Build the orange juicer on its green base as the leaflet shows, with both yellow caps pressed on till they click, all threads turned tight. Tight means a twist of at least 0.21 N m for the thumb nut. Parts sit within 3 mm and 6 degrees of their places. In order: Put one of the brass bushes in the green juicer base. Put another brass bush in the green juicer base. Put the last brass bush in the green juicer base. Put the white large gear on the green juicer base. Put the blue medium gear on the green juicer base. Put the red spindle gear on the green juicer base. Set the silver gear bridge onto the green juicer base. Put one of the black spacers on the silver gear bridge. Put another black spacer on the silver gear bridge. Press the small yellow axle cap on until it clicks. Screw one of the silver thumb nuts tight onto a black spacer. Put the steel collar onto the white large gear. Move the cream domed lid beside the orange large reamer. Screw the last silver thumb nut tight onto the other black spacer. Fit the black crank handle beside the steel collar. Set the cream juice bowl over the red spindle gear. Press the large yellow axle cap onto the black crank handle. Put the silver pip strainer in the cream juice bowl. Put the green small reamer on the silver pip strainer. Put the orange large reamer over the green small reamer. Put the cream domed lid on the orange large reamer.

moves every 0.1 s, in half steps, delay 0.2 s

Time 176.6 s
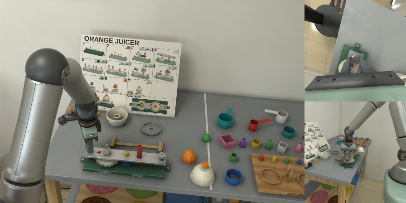C536 R453731488500600500476500597026e443607426

R500500500500612500500
R501500502500612500500
R501500502500612500500
R501500502500610500500
R501500502500610500500
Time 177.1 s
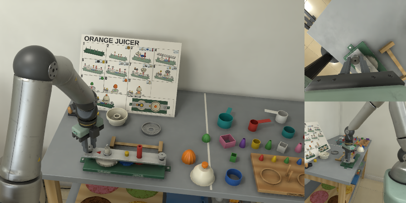C536 R453732488500600500575500567026e436607428

R501500502500612500500
R501500502500612500500
R501500502500612500500
R501500502500612500500
R501500502500612500500
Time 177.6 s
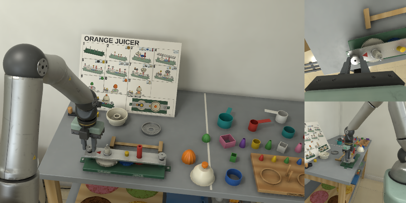C536 R453732488500600500594500466026e429607430

R501500502500610500500
R501500502500610500500
R501500502500612500500
R501500502500612500500
R501500502500612500500
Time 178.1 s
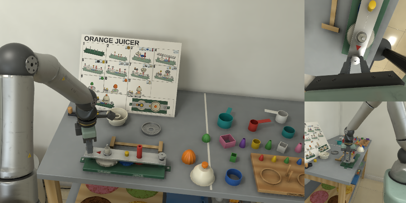C536 R453732488500600500515500401026e423608432

R501500502500612500500
R501500502500612500500
R500500500500612500500e459514516
R500500500500610500500
R500500500500586500500
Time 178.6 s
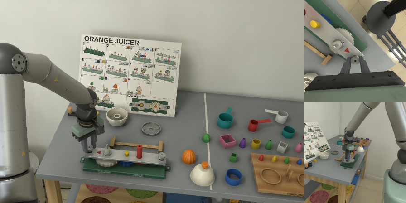C536 R453732488500600500420500440026e415610435

R500500500500540500500
hold
hold
R500500500499500498510
R500500500500500500508
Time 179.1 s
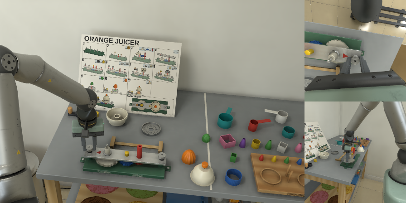C536 R453732488500600500401500485026e408612438

R500500500500492500500
R502500499500452500500
R500500500500410500500
R500500500500392500500
R500500500500388500500
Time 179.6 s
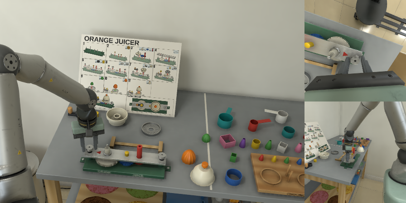C536 R453732488500600500408500461034e410612437

R500500500500390500500
R500500500500390500500
R500500500500388500500
R500500500500388500500
R500500500500390500500
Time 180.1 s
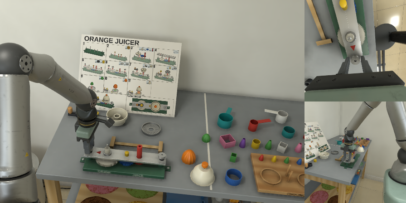C536 R453732488500600500490500400034e419609434

R500500500500388500500
R500500500500388500500
R500500500500390500500
R500500500500390500500
R500498500500388500500
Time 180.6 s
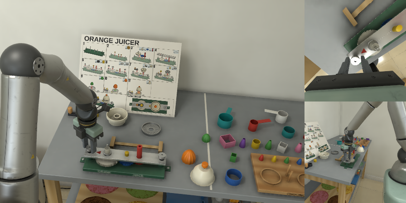C536 R453732488500600500583500444034e427607431

R500498500500388500500
R500500500500388500500
R500502500500390500500
R500500500500390500500
R500500500500388500500
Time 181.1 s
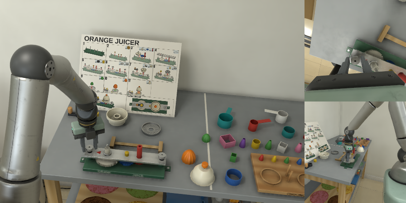C536 R453732488500600500588500547034e434607429

R500500500500388500500
R500500500500388500500
R500500500500390500500
R500500500500390500500
R500500500502398499500
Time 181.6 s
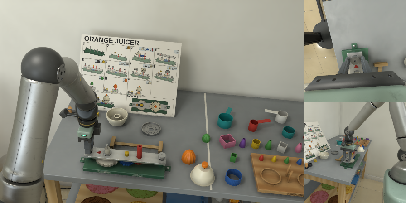C536 R453732488500600500500500600034e441607427

R500500500502436499500
R500500500500478500500
hold
hold
R500500500500500500483
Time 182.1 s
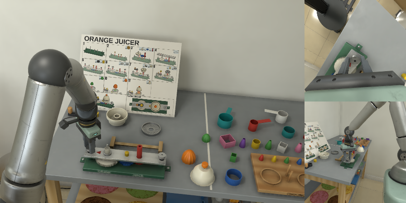C536 R453732488500600500443500582034e445607426

hold
hold
hold
R500500500500508500500
R500500500500548500500
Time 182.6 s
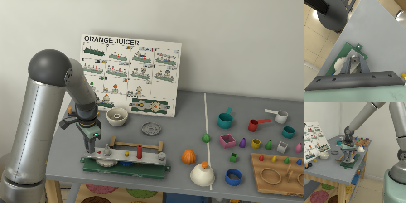C536 R453732488500600500443500582026e445607426

R500500500500592500500
R500500500500608500500
R500500500500610500500
R500500500500612500500
R499500503500612500500e469500509
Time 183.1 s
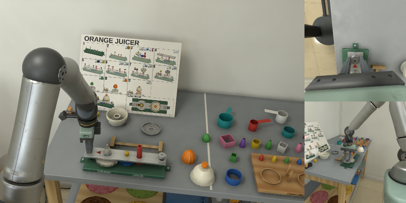C536 R453732488500600500508500600026e441607427

R499500503500612500500
R499500503500612500500
R501500502500612500500
R501500502500610500500
R501500502500610500500
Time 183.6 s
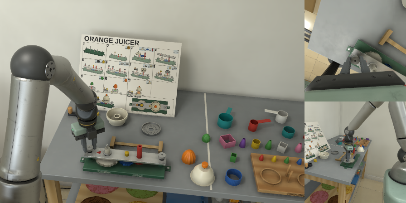C536 R453732488500600500592500540026e434607429

R501500502500612500500
R501500502500612500500
R501500502500612500500
R501500502500612500500
R501500502500612500500
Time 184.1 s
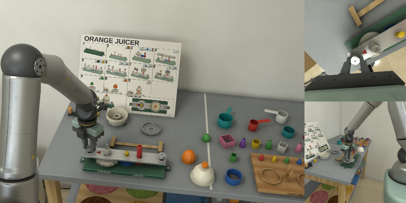C536 R453732488500600500579500438026e428607431

R501500502500612500500
R501500502500612500500
R501500502500612500500
R501500502500612500500e463508514
R503500501500610500500
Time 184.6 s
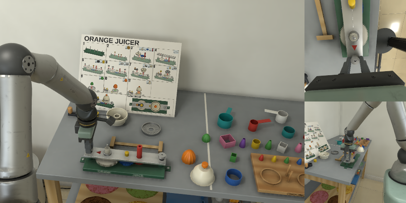C536 R453732488500600500483500401026e421608433

R503500501500610500500
R502500499500612500500
R500500500500604500500
R500500500500564500500
hold
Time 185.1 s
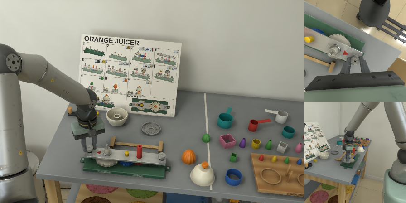C536 R453732488500600501406500467026e411611437

hold
hold
R500500500500500500510
R500500500500500500508
hold
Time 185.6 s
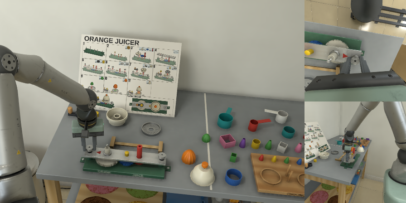C536 R453732488500600501401500485027e408612438

hold
R500500500500474500500
R500500500500428500500
R502500499500398500500
R500500500499390498500
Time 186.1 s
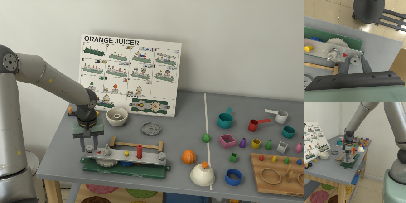C536 R453732488500600501405500470034e409612437

R500500500500390500500
R500500500500388500500
R500500500500388500500
R498500501500390500500
R500500500500390500500
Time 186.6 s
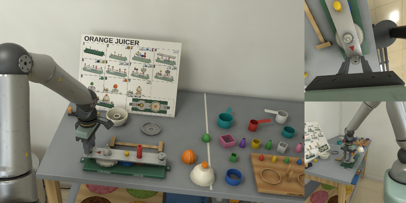C536 R453732488500600500480500402034e418609434

R500498500500390500500
R500500500500388500500
R500500500500388500500
R500500500500390500500
R500500500500388500500
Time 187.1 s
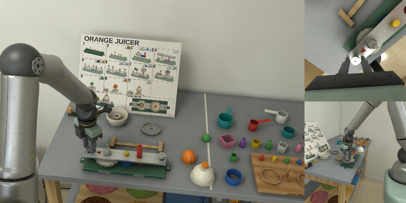C536 R453732488500600500577500436034e426607431

R500500500500388500500
R500500500500390500500
R502500499499388498500
R500500500500388500500
R500500500500390500500
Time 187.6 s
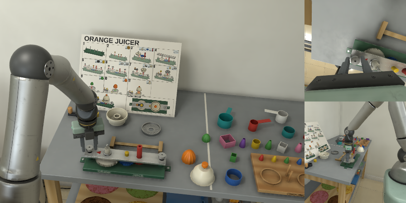C536 R453732488500600500593500537034e433607429

R500500500500390500500
R500500500500388500500
R500500500500388500500
R500500500500390500500
R500500500500390500500
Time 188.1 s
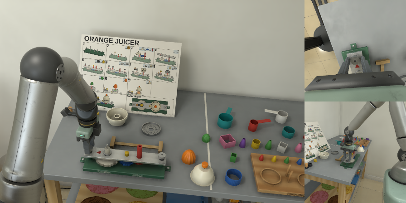C536 R453732488500600500511500599034e440607427

R500500500500414500500
R500500500500460500500
hold
hold
R500500500501500502483
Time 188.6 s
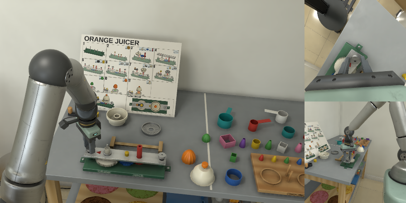C536 R453732488500600500443500582034e445608426

hold
hold
hold
R500500500500508500500
R500500500500548500500
R500500500500588500500
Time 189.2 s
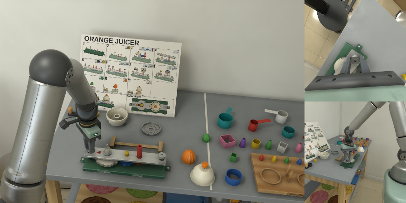C536 R453732488500600500443500582026e446608426

R500500500500604500500e467496510
R500500500500608500500
R501500502499608498500
R501500502499608498500
R501500502500608500500
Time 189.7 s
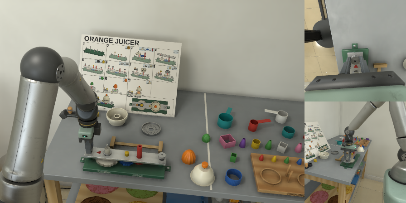C536 R453732488499600500517500599026e439607427

R501500502500608500500
R501500502500608500500
R501500502500608500500
R501500502500608500500
R501500502500608500500
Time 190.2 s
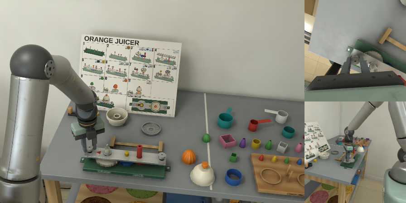C536 R453732488500600500594500535026e433607429

R501500502500606500500
R501500502500608500500
R501500502502608499500
R501500502502608499500
R501500502500608500500
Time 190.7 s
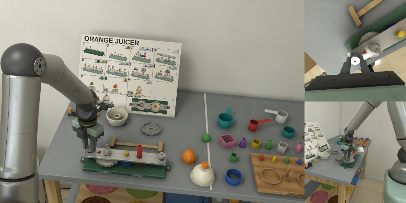C536 R453732488500600500578500437026e427607432

R501500502500608500500
R501500502500608500500
R501500502500608500500
R501500502500606500500
R501500502500608500500
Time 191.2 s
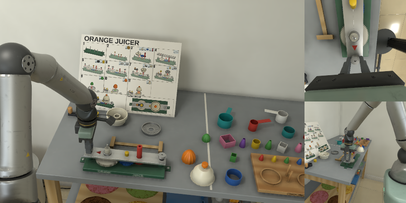C536 R453732488500600500485500401026e420609434

R501500502500608500500
R500500500500604500500
R500500500500582500500
R500500500500556500500
R500502500500528500500
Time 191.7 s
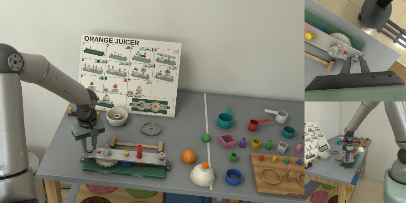C536 R453732488500600500408500460026e411611437

R500502500500510500500
hold
hold
R500502500500510500500
R500502500500522500500
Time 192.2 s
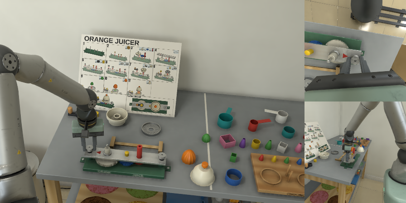C536 R453732488500600500401500485027e409612438

R500502500500526500500
R500502500500524500500
R500502500500514500500
hold
hold
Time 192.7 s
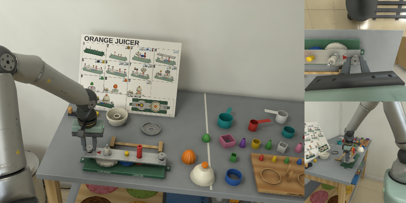C536 R453732488500600501400500502026e407613438

R500500500498512501500e489506505
R499500498498522501500
R500500500500526500500
R500500500500526500500
R500500500500516500500
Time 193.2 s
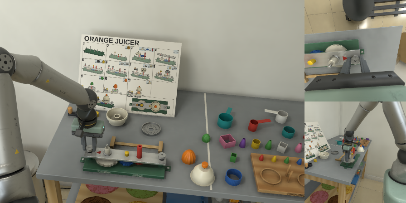C536 R453732488500600500401500512026e405614439

hold
hold
R500500500500502500510
hold
hold
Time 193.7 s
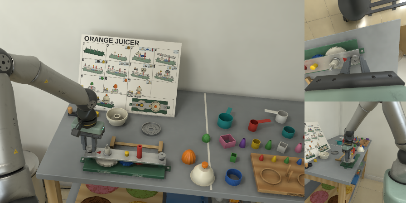C536 R453732488500600500403500522027e404614440

hold
R500494500
R500484500
R500472500
R500466500
R500472504500498500500
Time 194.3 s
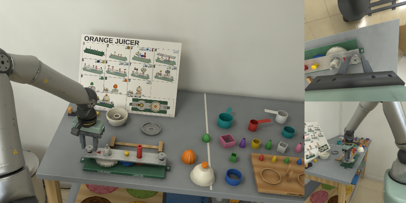C536 R453730488500600500403500523037e404614439

R497486512500492500500
R490496531500478500509
R482500554500460500500
R477500576500444500500
R472500595500432500500
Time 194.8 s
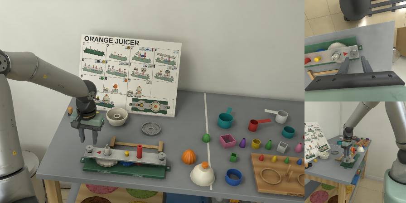C536 R452724491500600500401500515046e404612436

R468500606500424500500
R465500609500420500500
R465500609500420500500
R467502609502422499500
R467510609503422501500
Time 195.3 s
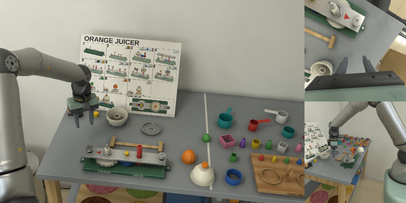C536 R443724517500600499413500451046e405621449

R467524609501420502500
R469542603500426500500
R472560591502436499500
R479558566503450501500
R488544542503468501500
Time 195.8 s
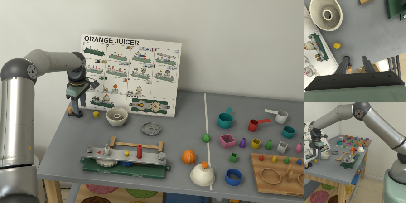C536 R434730547500600499470499405046e411639466

R493524525503484501500
hold
R499502503
R500500500500500500500
hold
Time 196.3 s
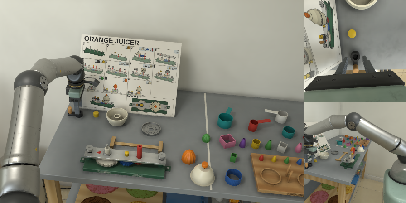C536 R431739558500600500497500400046e414652474

hold
R499504498500508500500
R500508500500514500500
R500520500500510500500
R500528500
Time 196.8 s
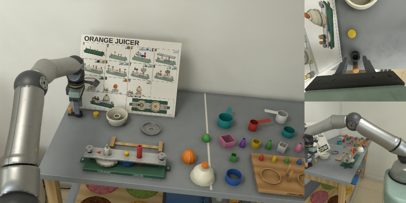C536 R431740558500600500495500400046e414652474

R500528500
R500522500
R500512500
hold
R500500500
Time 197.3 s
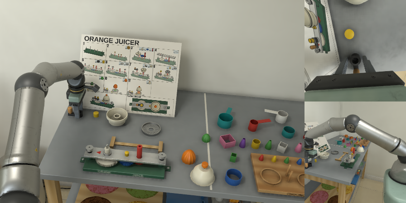C536 R431746558500600500490500400046e413655475

R500500500500500500477
hold
hold
hold
hold
